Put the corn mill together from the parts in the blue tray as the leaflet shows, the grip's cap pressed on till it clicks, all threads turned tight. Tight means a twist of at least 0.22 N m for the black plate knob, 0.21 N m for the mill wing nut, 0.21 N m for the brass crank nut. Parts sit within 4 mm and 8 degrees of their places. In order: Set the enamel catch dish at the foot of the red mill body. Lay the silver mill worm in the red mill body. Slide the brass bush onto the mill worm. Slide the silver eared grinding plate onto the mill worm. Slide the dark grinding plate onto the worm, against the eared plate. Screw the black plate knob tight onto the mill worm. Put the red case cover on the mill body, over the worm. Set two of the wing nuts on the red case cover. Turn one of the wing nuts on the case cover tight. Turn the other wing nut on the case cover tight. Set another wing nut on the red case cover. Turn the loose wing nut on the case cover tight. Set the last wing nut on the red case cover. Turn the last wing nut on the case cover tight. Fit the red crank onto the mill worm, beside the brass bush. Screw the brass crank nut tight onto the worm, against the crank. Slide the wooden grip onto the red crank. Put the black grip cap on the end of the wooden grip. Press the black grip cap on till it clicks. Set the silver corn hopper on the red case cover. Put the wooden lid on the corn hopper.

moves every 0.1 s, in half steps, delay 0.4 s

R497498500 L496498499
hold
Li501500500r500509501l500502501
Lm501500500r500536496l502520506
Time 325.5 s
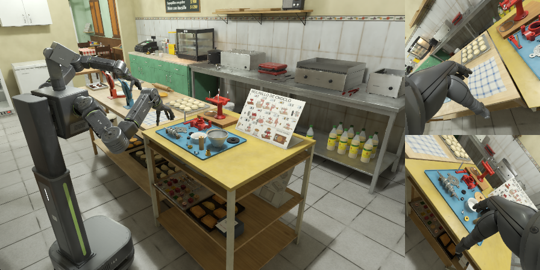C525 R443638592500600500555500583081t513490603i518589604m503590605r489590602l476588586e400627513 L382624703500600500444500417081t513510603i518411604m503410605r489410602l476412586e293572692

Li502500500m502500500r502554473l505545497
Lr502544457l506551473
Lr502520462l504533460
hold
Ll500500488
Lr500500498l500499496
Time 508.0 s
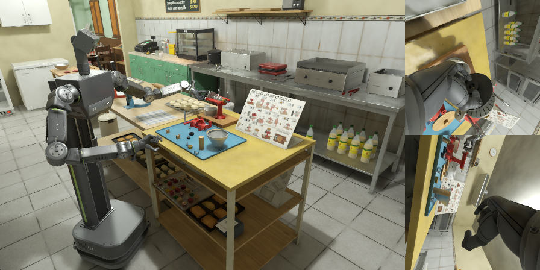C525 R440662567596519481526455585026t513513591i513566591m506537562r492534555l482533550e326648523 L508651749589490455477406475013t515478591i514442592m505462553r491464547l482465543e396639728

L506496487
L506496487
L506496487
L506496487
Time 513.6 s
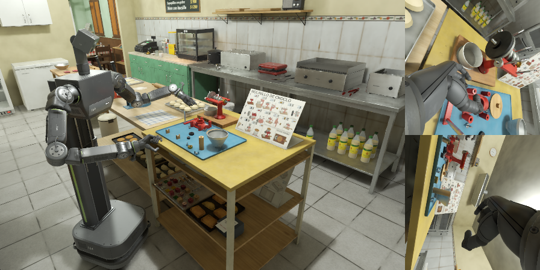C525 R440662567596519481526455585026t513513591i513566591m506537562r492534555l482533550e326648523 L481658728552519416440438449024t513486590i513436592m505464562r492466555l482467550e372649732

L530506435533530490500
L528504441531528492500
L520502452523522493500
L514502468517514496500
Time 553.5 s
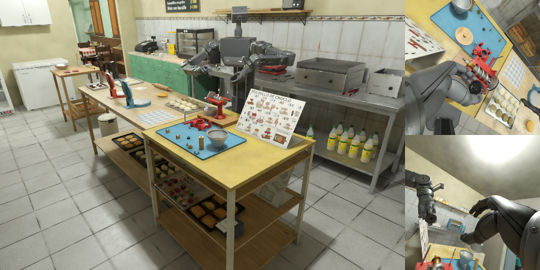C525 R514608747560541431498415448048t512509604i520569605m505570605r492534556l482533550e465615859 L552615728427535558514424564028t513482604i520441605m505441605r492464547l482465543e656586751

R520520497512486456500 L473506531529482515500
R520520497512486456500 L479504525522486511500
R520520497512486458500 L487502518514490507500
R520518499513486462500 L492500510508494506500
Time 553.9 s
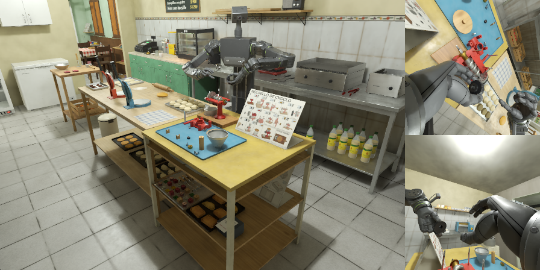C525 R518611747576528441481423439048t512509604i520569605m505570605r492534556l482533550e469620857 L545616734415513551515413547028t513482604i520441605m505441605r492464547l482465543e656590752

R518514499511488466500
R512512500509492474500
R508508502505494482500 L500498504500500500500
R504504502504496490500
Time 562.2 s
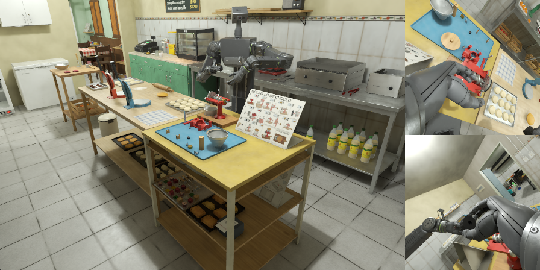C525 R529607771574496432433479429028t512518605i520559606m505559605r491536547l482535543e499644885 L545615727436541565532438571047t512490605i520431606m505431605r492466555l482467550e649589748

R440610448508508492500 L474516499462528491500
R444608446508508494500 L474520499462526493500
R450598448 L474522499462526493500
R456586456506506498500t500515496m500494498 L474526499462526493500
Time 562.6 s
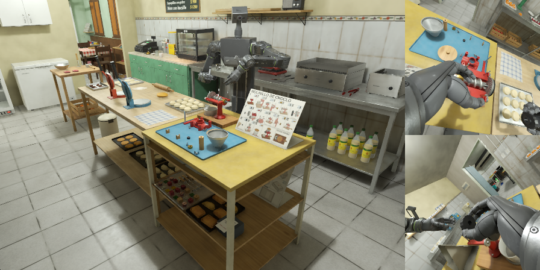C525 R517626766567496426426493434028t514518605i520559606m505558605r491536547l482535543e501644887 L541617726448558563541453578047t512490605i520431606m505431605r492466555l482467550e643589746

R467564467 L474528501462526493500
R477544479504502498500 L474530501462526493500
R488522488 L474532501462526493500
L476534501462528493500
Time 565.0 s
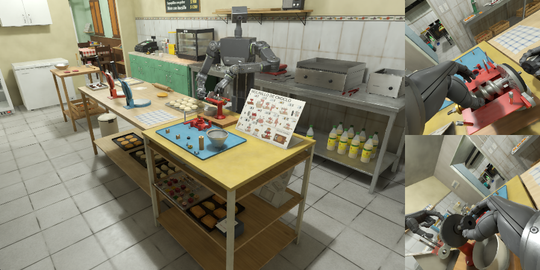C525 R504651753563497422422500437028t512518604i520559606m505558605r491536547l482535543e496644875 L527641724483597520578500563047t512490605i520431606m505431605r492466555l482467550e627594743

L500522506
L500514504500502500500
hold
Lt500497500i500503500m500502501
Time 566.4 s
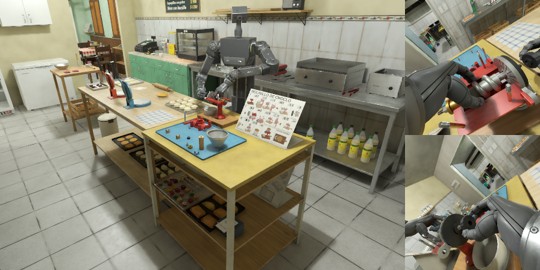C525 R504651753563497422422500437028t513518604i520559606m505558605r491536547l482535543e496644875 L526647725483597519578501563041t512490605i520438606m506434604r492466555l482467550e626598744

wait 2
Lm500501501
Lt501485498i499509498m500506500r500500499l500500499
Lt502470492i498516495m499513497r500500498l500500498
Lt504461486i498521493m499518495l501500498
Lt504470488m499515495r500500498l501500498
Lt505469487i497521494m500519494r500500498l501499498
Lt505471488i497519494m500520494r500500498l500500498
Lt505476491i497516495m500518495r500500498l500500498
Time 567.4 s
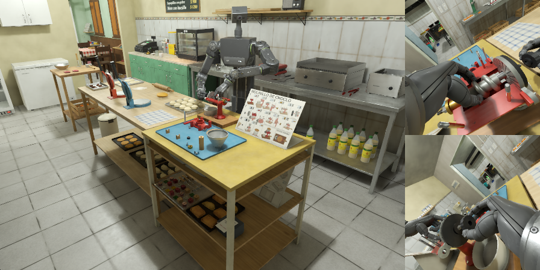C525 R504651753563497422422500437028t513518604i520559606m505558605r491536547l482535543e496644875 L526648725483597519578501562028t512479603i520440605m506438604r492466554l482467549e626598744

Lt504481494i497513496m500515496r500500498l500500498
Lt504482494
hold
Lt505481494m500514496r499499499l500499500
R504498498t502520495i499489497m500491497
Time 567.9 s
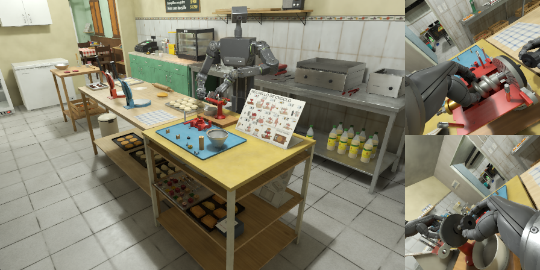C525 R504651753563497422422500437028t513518604i520559606m505558605r491536547l482535543e496644875 L526648725483597520578501562024t511477603i521444605m505437604r492466551l482467546e626598744

R506498494502502502500t502521494
R508498490t502522494
R510498490502502502500
R510500490
R510500490
R512500490
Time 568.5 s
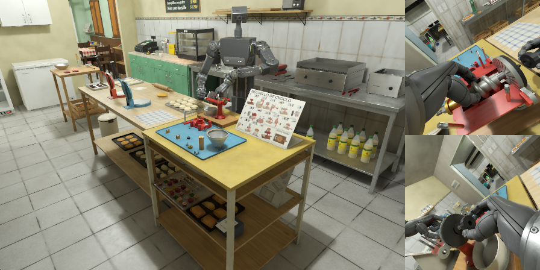C525 R504651752563498422422500437027t512518604i520558605m505558605r491536547l482535543e497644875 L526648725483597520578501562024t511478603i521444605m505438604r491465549l482466545e626598744

R512498490
R512498490
R512498490
R512500488
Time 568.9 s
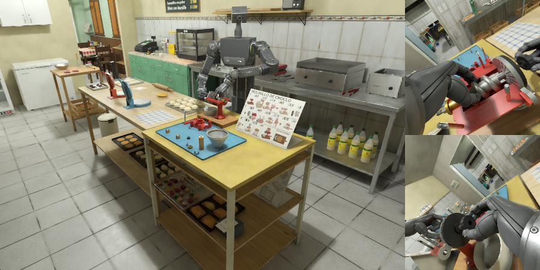C525 R506651750562498422422500438027t512518604i520558605m505558605r491536547l482535543e499645873 L526648725483597520578501562024t511478603i521444605m505438604r491465549l482466545e626598744

R512500488t504522494i498489497
Lt506481494r500499500
hold
R502500500 L502500500500500500500
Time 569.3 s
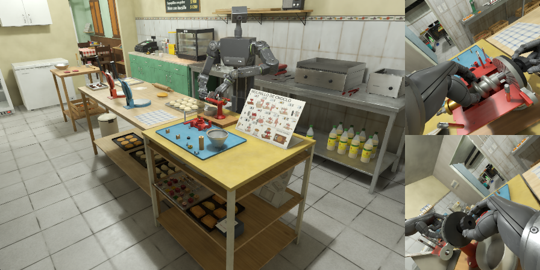C525 R508651748562498422422500438027t512518604i521558605m505558605r491536547l482535543e500646871 L526648725483597520578501562024t511478603i521444605m505438604r491465549l482466545e626598744

hold
Lt506483495
L502500502t506488498i498510498m500511498
Lt506494500i498507499m500508499r500500501l500501501
Lt505495500i498506499m500507499r500501502l500501502
R502498502
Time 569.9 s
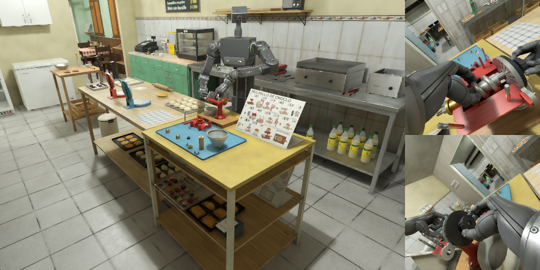C525 R508651747562499422422500438027t513518604i520558605m505557605r491536547l482535543e501646870 L526647725483597520578501562025t511479604i521444606m505439605r491465549l482466545e626598744

Lr500501502
Ll501500501
Lt506492498i498507498
Lt506491498i498508498m500507498
hold
Lt506489498i498509498m500509497
Lt505494499i498506498m501506498
Rt501522494i498488497
Rt501512497i499493498m500496499
Rt500501500i500499500m500499500
R500494498t501499500i500501500m500501500 Lt506492498i498507498m500507498
R496482494 Lt506491498i498508498m500508498
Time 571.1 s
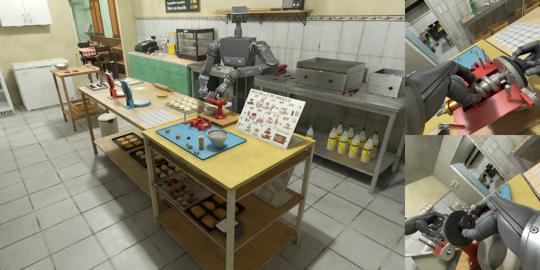C525 R508651748562499422422500438027t513518604i520558605m505557605r491536547l482535543e501646870 L526647725483597520578501562025t511479604i521444606m505439605r492466552l482467547e626598744

R496470492 Lt506489498
R502460498t501502500 Lt506488497i498509498m500509497
R510472508t502504500
R514494513 Lt506486497i498511498m500511497r500499499l500500499
R514522513t500502500i500501500m500501500r500499503l500499501
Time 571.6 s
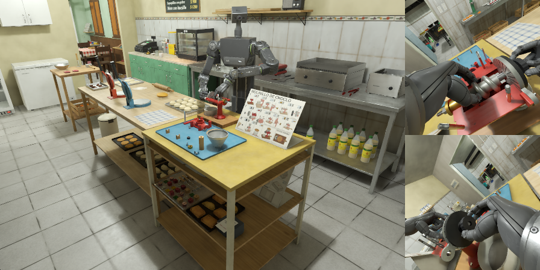C525 R508650747562499422422500438031t512515605i521559606m505559605r491536547l482535543e501646870 L526647725483597520578501562026t511479604i521444606m506439605r492466552l482467547e626598744

R510548510l500499504
R504562504
R498558498m499495499r500500502
R492538494i499496499m500496499 Lt506493499i498506498m500507498
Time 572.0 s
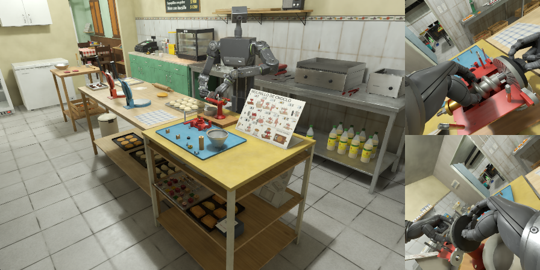C525 R509646747562499422422500438029t513517605i520559605m505559605r491536547l482535543e501646871 L526647725483597520578501562025t511479604i521444606m506439605r492466552l482467547e626598744

R488508490i498495499m500499500r500500502 Lt505494499
R488476490i499498500r500499502l501500501
R492450494r500499503 Lt505494499m500506498r500501501l500500501
R500438500t500501500l500500501
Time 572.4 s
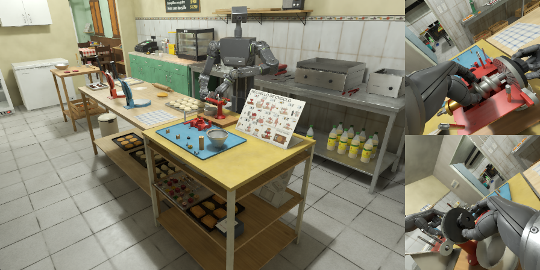C525 R509654748562498422422500438031t513518605i521564606m505560605r491535550l482534546e502647870 L526647725483597520578501562025t512479604i521445606m506439605r492465551l482467546e626598744

R506438506l500500501
R512458512t506507500r500500501l500500501
R516490513t505508499r500500501l500500501
R514522513t501503500r500500501l500500501
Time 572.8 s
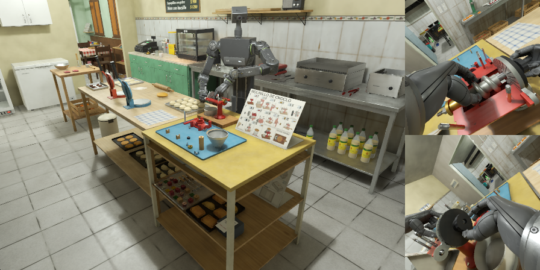C525 R507652746562499422422500438032t508515605i520559605m505559605r492534553l482534547e500646869 L526647725483597520578501562026t512480604i521444606m506439605r492466552l482467547e626598744

R510548510t499500500r500500501
R504562504t499499500
R498558498
R492538494m500496499
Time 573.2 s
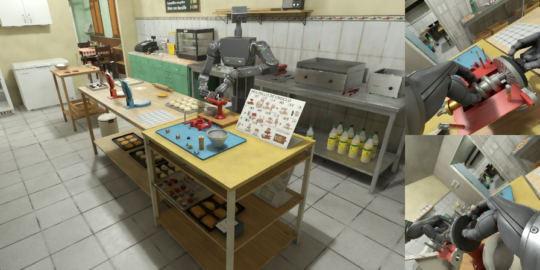C525 R509646748562499422422500438027t514520604i520559605m505560605r492534554l482533548e502646871 L526647725483597520578501562026t512480604i521444606m506439605r492466552l482467547e626598744

R488508490i499495499m500499500
R488476490i500498499l501500501
R492450494m500501500
R500438500i500501500
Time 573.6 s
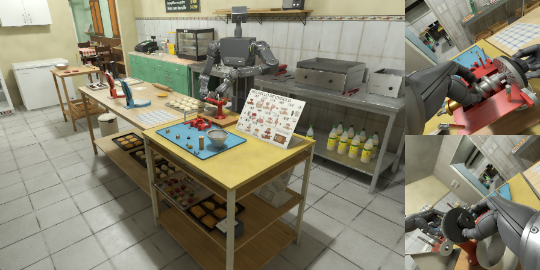C525 R509654748562498422422500438030t513519604i521563606m505560605r492534555l482533549e502647870 L526647725483597520578501562026t512480604i521444606m506439605r492466552l482467547e626598744

R506438508l500499500
R512458512t508506500
R516490513t506508500
R514522513t502503500
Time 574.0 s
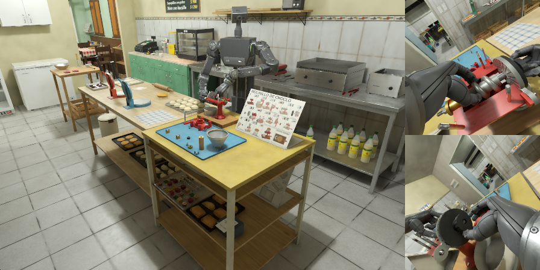C525 R507653746562499422422500438029t509517604i520559605m505559605r492534555l482533550e500646869 L526647725483597520578501562026t512480604i521444606m506439605r492466552l482467547e626598744

R510548510t499500500
R504562504
R498558498m499495499
R494538494t500501500i499498500m500498499
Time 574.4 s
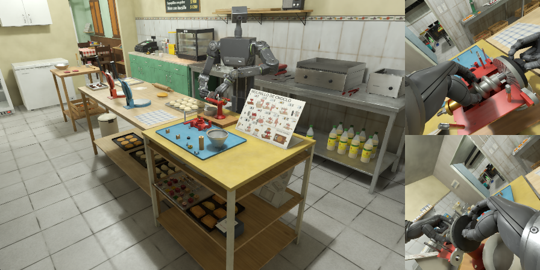C525 R509646747562499422422500438028t514520604i520559605m505560605r492534555l482533550e502646871 L526647725483597520578501562026t512480604i521444606m506439605r492466552l482467547e626598744

R488506490t500508498i499495499m500497499r500500499
R488476490t499500500i500498500m500499500r500500501
R492450494t500498500m500500501
R498438500r500500501
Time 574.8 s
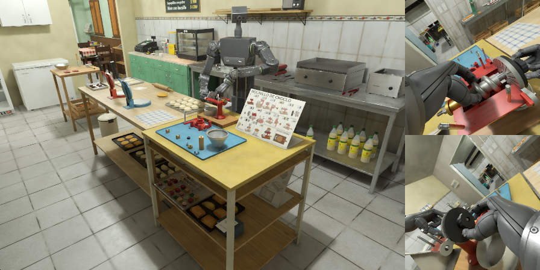C525 R509654748562498422422500438030t513519604i521564606m505561605r492534555l482533550e502647870 L526647725483597520578501562026t512480604i521444606m506439605r492466552l482467547e626598744

R506438506t506499501m500501500
R512456512t509505501
R516490513t507507500
R516522513t502503500
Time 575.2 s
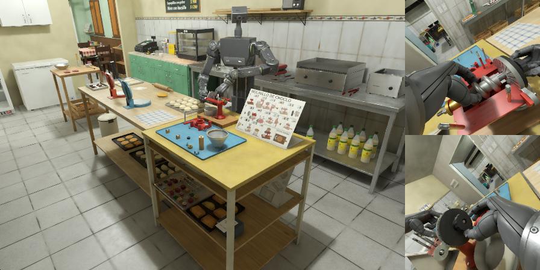C525 R507653746562499422422500438028t508519604i520560605m505559605r492534556l482532550e500646869 L526647725483597520578501562026t512480604i521444606m506439605r492466552l482467547e626598744

R510548510t499501500
R504562504m500498500
R498558498m499494499
R494538494
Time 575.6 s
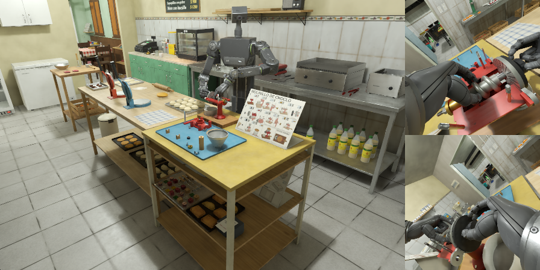C525 R509646747562499422422500438029t515519605i520560605m505561605r492534556l482532550e502647871 L526647725483597520578501562026t512480604i521444606m506439605r492466552l482467547e626598744

R488508490i499495500m500499500
R488476490i499498500
R492450494
R498438500
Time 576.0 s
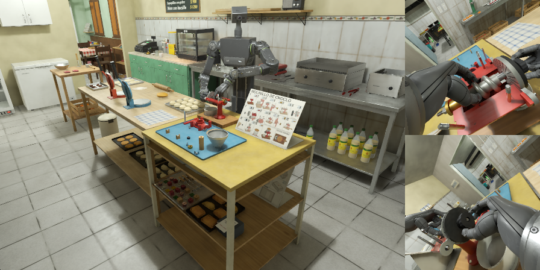C525 R509654748562498422422500438030t513519605i521564606m505560605r492534556l482532550e502647870 L526647725483597520578501562026t512480604i521444606m506439605r492466552l482467547e626598744

R506440508i500501500
R512458512t507506499
R516490513t506508499
R514522513t502503499
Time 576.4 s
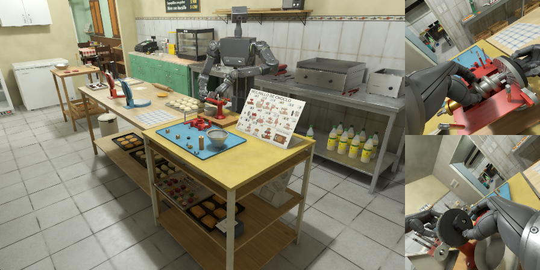C525 R508653746562499422422500438029t509517605i519559606m505559605r492534556l482532550e500646869 L526647725483597520578501562026t512480604i521444606m506439605r492466552l482467547e626598744

R510548510t499500500
R504560504
R498558498
R494538494i500495499m499496498
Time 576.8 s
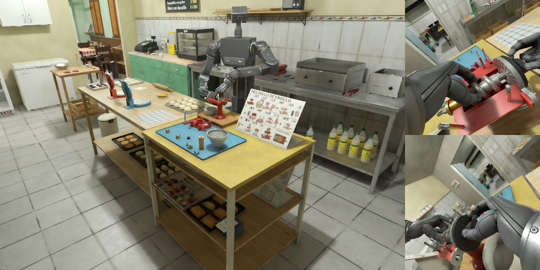C525 R509646747562499422422500438028t514519604i519560606m505559605r492534556l482532550e502646870 L526647725483597520578501562026t512480604i521444606m506439605r492466552l482467547e626598744

R488508490m500499499
R488476490
R492450494m500501501
R498438500i500501500
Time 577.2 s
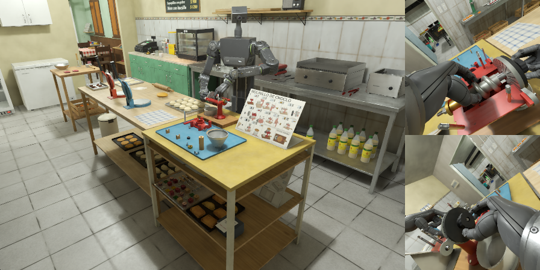C525 R509654748562498422422500438030t513519604i520564606m506560606r492534556l482532550e502647870 L526647725483597520578501562026t512480604i521444606m506439605r492466552l482467547e626598744

R506440508t504502500
R512458512t507506500
R516490513t506508500
R514522513t502503500
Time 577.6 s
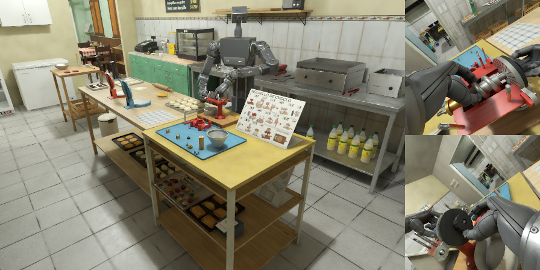C525 R508653746562499422422500438029t509517604i520559605m505559605r492534556l482532550e500646869 L526647725483597520578501562026t512480604i521444606m506439605r492466552l482467547e626598744

R510548510t500501500
R504560504t499499500
R498558498m499494498
R492538492t499499500i499495500
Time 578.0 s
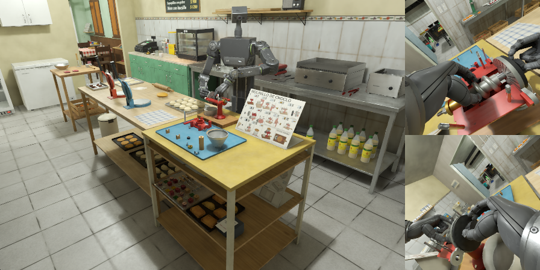C525 R509646747562499422422500438028t514520604i520560605m505561606r492534556l482532550e502647871 L526647725483597520578501562026t512480604i521444606m506439605r492466552l482467547e626598744

R488508490i498494500m500499500
R488476490i499498500
R492450494
R500438500
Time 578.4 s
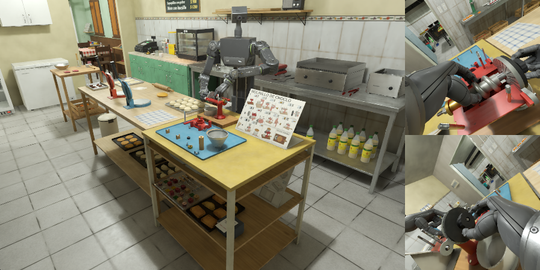C525 R509654748562498422422500438030t513519604i521564606m505560605r492534556l482532550e502646870 L526647725483597520578501562026t512480604i521444606m506439605r492466552l482467547e626598744

R508438508t504502500
R510452510t508506500
R508474508t506508500
Rt502503500
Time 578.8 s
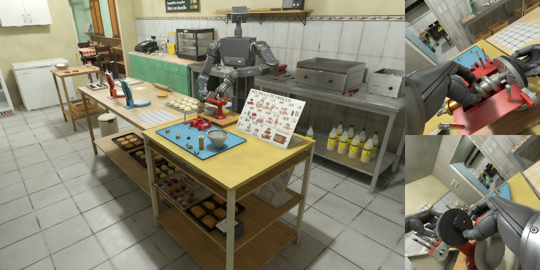C525 R507653746562499422422500438030t509517604i520559605m505559605r492534556l482532550e500646868 L526647725483597520578501562026t512480604i521444606m506439605r492466552l482467547e626598744

Rt499500500
hold
hold
hold
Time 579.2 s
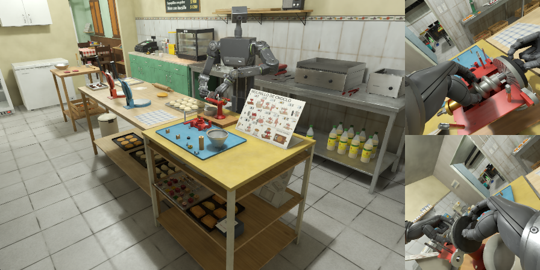C525 R509645747562499422422500438027t514520605i520559605m505559605r492534556l482532550e502646870 L526647725483597520578501562026t512480604i521444606m506439605r492466552l482467547e626598744

hold
R502498502
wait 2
R508510506
R512526510
R512546510
R506560508
R500560500
R494550496m499494498
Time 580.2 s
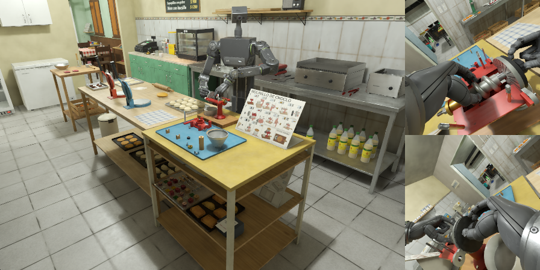C525 R509645747562499422422500438028t513519605i520559605m505559605r492534556l482532550e502646870 L526647725483597520578501562026t512480604i521444606m506439605r492466552l482467547e626598744

R490520492i499494499m500498499
R486488491m500501500
R490458492i500499500m500501501
R496440498i500501500
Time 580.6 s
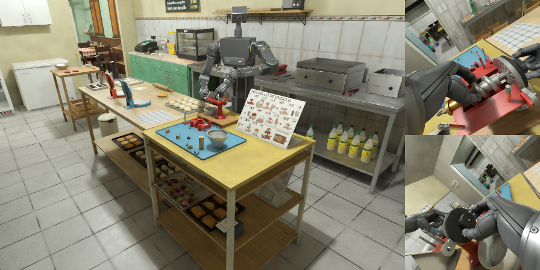C525 R510653748562498422422500438031t513519605i521564606m505561606r492534556l482532550e502647870 L526647725483597520578501562026t512480604i521444606m506439605r492466552l482467547e626598744

R504438504
R510446510t506504500
R514476513t506507499
R516510513
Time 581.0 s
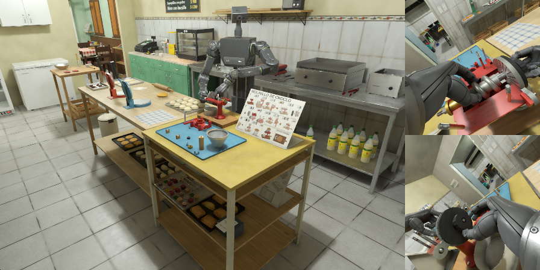C525 R508654746562499422422500438029t511518605i520559605m505560605r492534556l482532550e500646868 L526647725483597520578501562026t512480604i521444606m506439605r492466552l482467547e626598744

R512540512t500501500
R508558506m500499499
R500560500m499495498
R496548496m499494498
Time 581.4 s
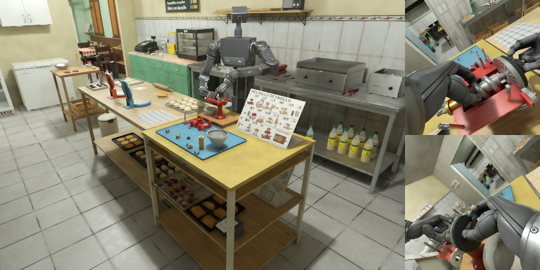C525 R509646747562499422422500438029t513518604i520560605m505560606r492534556l482532550e502646870 L526647725483597520578501562026t512480604i521444606m506439605r492466552l482467547e626598744

R490520492i499494499m500498499
R488490490m500500501
R490460492i500499500m500501501
R494440498
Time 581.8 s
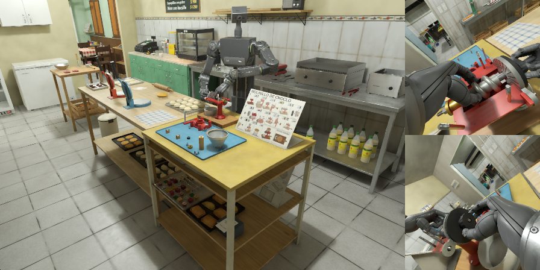C525 R510653748562498422422500438031t513519604i521565606m505561605r492534556l482532550e502647870 L526647725483597520578501562026t512480604i521444606m506439605r492466552l482467547e626598744

R504438504
R510446510t506504500
R514478513t507507500
R516510513t503505500
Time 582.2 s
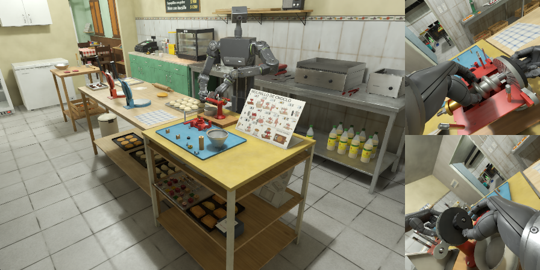C525 R508654746562499422422500438028t512518605i520559605m505560605r492534556l482532550e500646868 L526647725483597520578501562026t512480604i521444606m506439605r492466552l482467547e626598744

R512538512t500501500
R508558506
R500560500m500495499
R496550496t499499500m500494498e495498482
